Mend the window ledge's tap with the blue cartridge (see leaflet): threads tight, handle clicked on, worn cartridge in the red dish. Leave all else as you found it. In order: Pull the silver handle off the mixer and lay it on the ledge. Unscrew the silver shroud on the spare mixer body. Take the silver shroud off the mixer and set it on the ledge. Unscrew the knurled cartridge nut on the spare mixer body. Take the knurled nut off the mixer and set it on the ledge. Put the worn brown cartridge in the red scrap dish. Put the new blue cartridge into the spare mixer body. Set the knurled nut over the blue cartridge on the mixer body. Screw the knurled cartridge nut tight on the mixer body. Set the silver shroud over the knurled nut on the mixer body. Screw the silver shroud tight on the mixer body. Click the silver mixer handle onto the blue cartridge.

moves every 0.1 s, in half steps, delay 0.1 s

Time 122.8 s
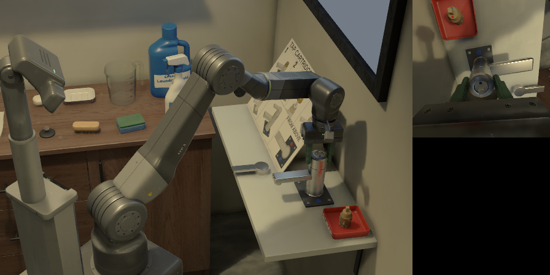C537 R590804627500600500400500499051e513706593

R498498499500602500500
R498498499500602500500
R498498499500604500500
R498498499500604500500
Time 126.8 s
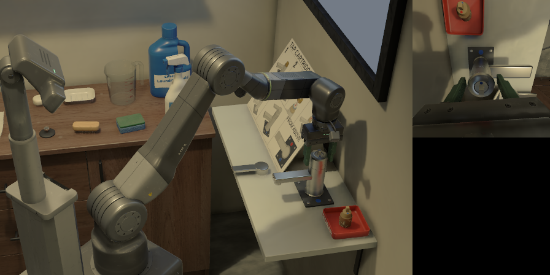C537 R590804627499600500407500463065e513706593

R498498499500394500500
R498498499500394500500
R498498499500402500460
R496498499501436498460
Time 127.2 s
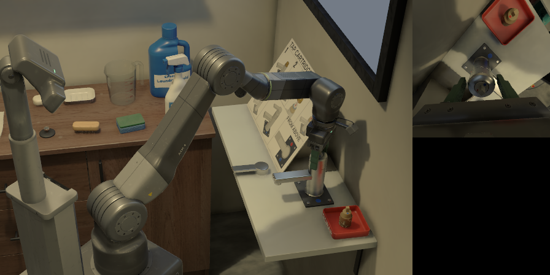C537 R590804627499600500460500408065e513707593

R496498499501472498460
R498498499500492500500
R498498499500498500460
R498498499500500500490
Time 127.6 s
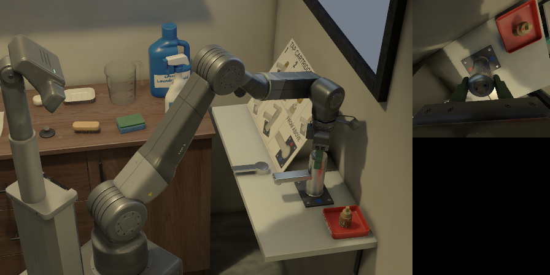C537 R590804627500600500480500402051e513706593

R498498499500500500490
R498498499500500500490
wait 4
R498498499500544500500
R498498499500588500500
R498498499500604500500
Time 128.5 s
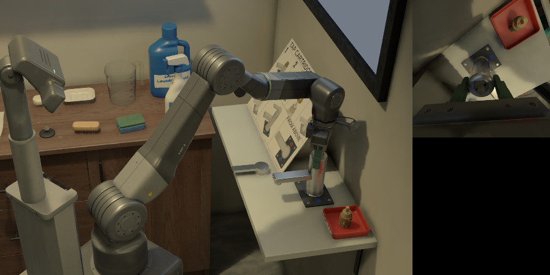C537 R590804627500600500459500409051e513706593

R498498499500604500500
R498498499500604500500
R498498499500604500500
R498498499500606500500
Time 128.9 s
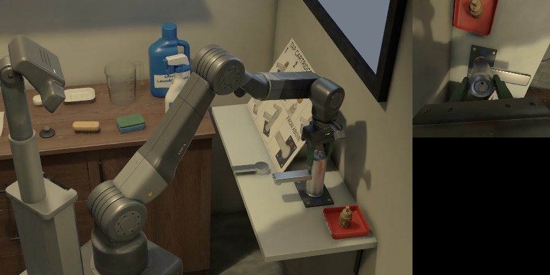C537 R590804627500600500407500463051e513706593

R498498499500606500500
R498498499500606500500
R498498499500606500500
R498498499500604500500
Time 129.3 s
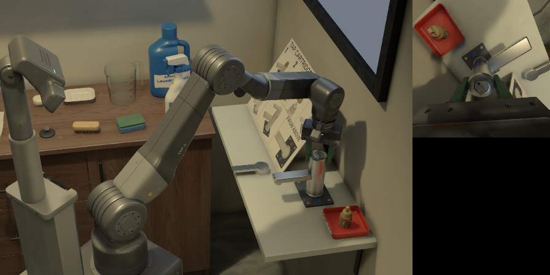C537 R590804627500600500408500540051e513706593

R498498499500604500500
R498498499500606500500
R498498499500606500500
R498498499500606500500
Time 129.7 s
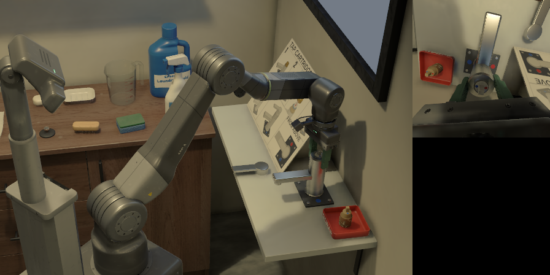C537 R590804627500600500463500593051e513706593

R498498499500604500500
R498498499502604501500
R498498499502604501500
R498498499500594500500
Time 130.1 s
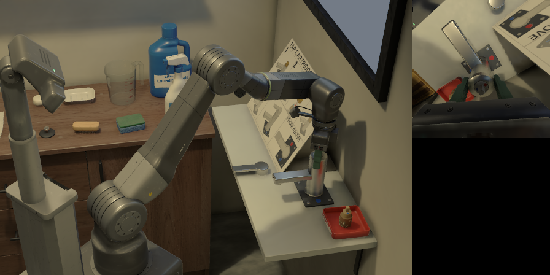C537 R590804627500600500538500592051e513706593

R498498499500582500500
R498498499500576500500
R498498499500576500500
R498498499500576500500
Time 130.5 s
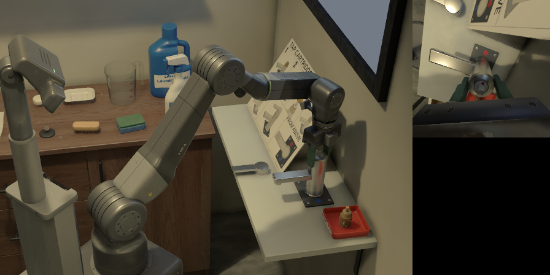C537 R590805627500600500584500554051e513707593

R497498501500572500500
R497498501500548500500
R498498499500520500500
hold
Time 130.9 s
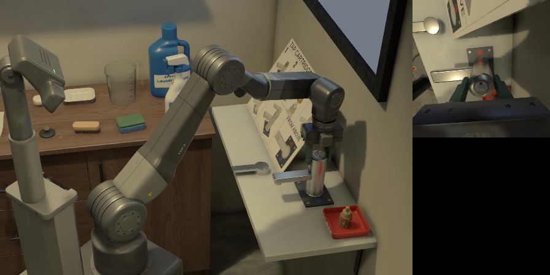C537 R590804627500600500598500518051e513706593

hold
R498498499500504500518
hold
hold
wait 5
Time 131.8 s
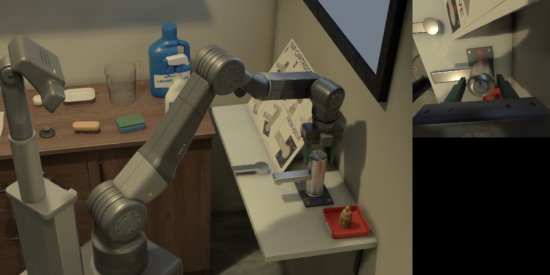C537 R590804627500600500599500517069e513707593

R496494499500498500500
R496472499500476500500
R496446499500452500500
R494422500501426498500
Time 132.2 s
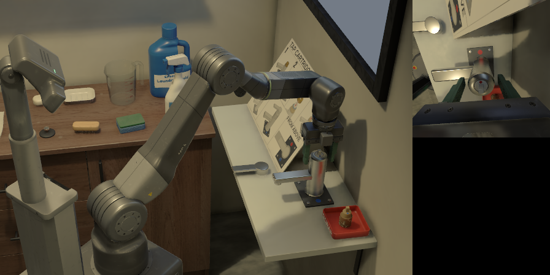C537 R590802627500600500597500523069e513706592

R488414504501408498500
R468434512499398496500
R450462521496392492500
R435484529495390490500
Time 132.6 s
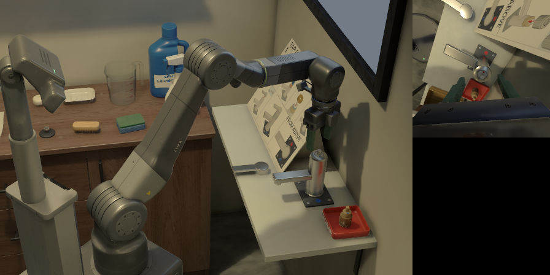C537 R587787629502600500564499576069e506700590

R428496532495390490500
R423502533493390489500
R424504531489392488500
R424504531487392487500
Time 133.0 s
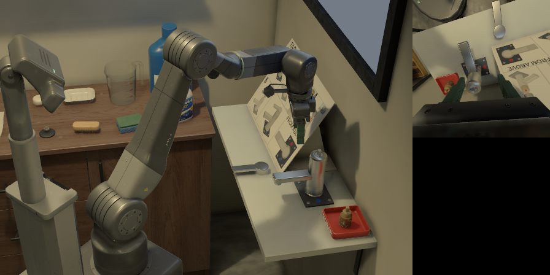C537 R573785635509600501488501599069e494693589

R426504532485392488500
R426502532483392488500
R426504532481392487500
R428506530479394487500
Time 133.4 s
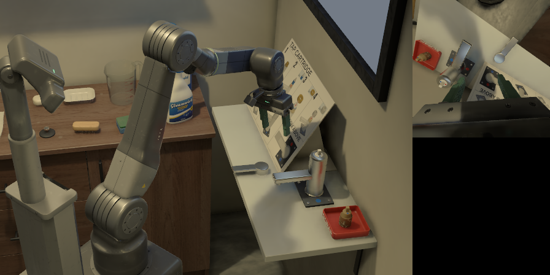C537 R557786642518598500421514559069e483688589

R435512529476396483500
R447524524473398480500
R459536520470400477500
R474548514465406471500
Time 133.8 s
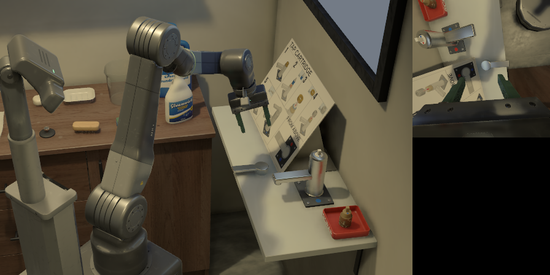C537 R543790649530596501406529483069e474686589

R485556512462410468500
R495566509459414465500
R502572507456420462500
R504572506452426460500
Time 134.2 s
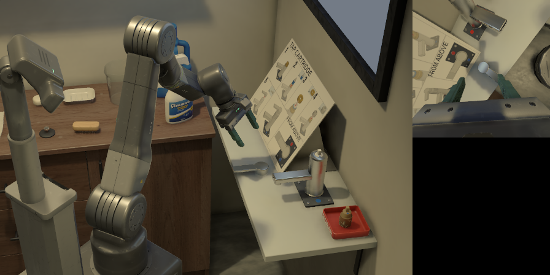C537 R540802652550587502448532421069e472688596

R505568504452434462500
R503552503461450472500
R504534501473466480500
R502516501485482488500
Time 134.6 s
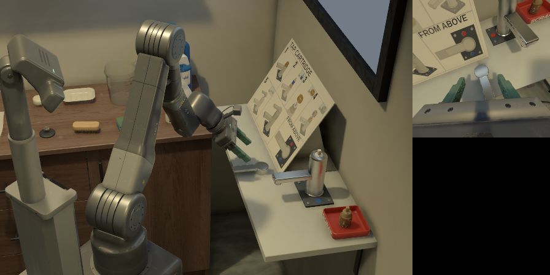C537 R540816653569572503498507400069e478697609

hold
hold
hold
hold
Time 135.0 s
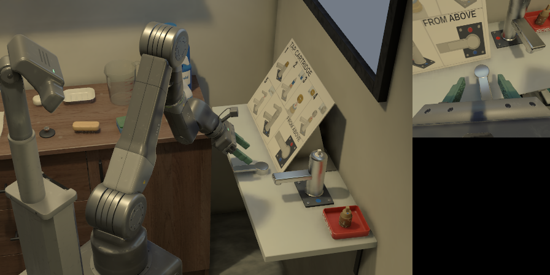C537 R541818654572569504506500400069e479699611

R501498498
R503498497
hold
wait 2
R515518499
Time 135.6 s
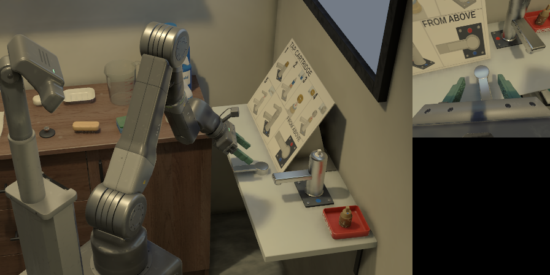C537 R541818654572569504506500400069e480699611

R532540498
R545554498
R544554500
R536544500
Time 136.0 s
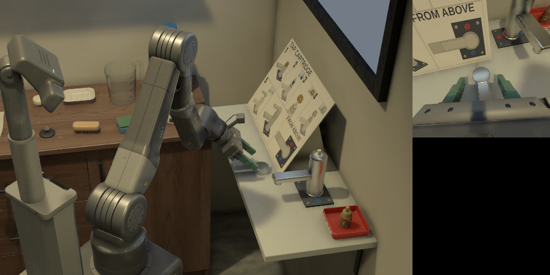C537 R547826654572569504506500400069e486705614

R526528498
R513512500
hold
hold
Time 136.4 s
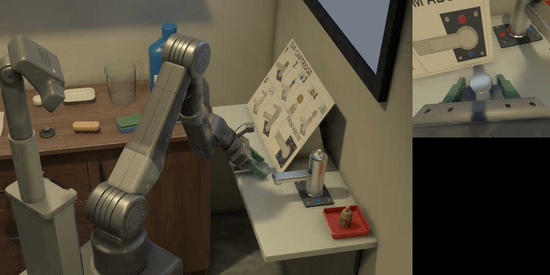C537 R553833654572569504506500400069e493711617

R499498497
R499498497500500500460
R499498497500500500460
R498498499500500500460
hold
R501498498500500500460
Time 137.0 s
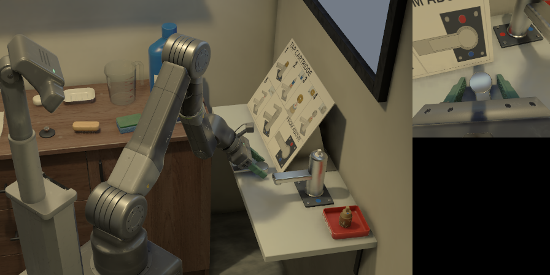C537 R553833654572569504506500400055e493710617

R501498498500500500490
R501494498500500500490
R498474499500500500490
R498446499
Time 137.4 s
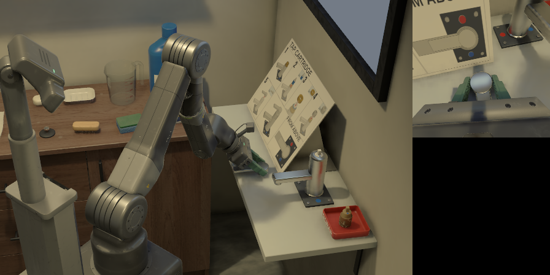C537 R553832654572569504506500400045e493710617

R499414497
R499394497
R502382494
R512382489501498498500
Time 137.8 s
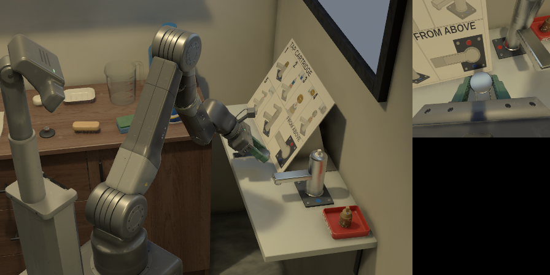C537 R553816654572569504506500400045e486700609

R536392474
R561410458500498500500
R580436445
R592456436
